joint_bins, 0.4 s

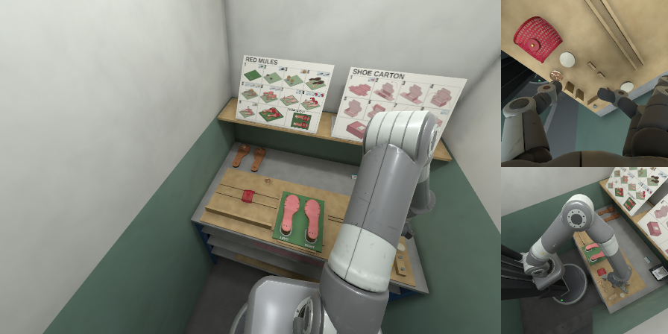R joints 9 45 -36 113 22 41 -19, 417 -332 906, -10 -6 -99, 55 -84 0, 63, tips 0 -54 176, 30 125 157, 0 32 161, -30 124 157. Torso joints 840. Base. Camera 19 168 1709, 67 10 -73, 15 -99 0

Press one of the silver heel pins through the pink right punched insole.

197 135 161 101 122 131 47 55 128 141 114 128 128 128 128 122 128 128 128 128 128 128 128 128
